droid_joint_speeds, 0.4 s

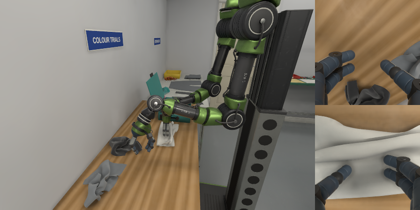R joints -37 8 76 -34 -105 -61, 429 -35 878, 0 0 -100, -9 100 1, 49, tips 0 -34 146, 12 33 147, -12 33 146. L joints 12 -3 110 -19 -71 -151, 483 341 1002, -1 0 -100, 76 65 0, 39, tips 0 29 145, 12 -28 147, -12 -27 147. Torso joints 799. Base. Camera 276 944 1494, 20 -90 -38, -98 -21 0

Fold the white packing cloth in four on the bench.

[0.00, 0.00, 0.00, 0.00, 0.00, 0.00, 0.69, 0.000, 0.016, 0.000, 0.000, -0.016, 0.000, 0.000, -0.016, 0.000, 0.00, 0.00, 0.00, 0.00, 0.00, 0.00, 0.69, 0.000, 0.000, 0.000, 0.000, 0.000, 0.000, 0.000, 0.000, 0.000, 0.000, 0.000, 0.000, 0.000]
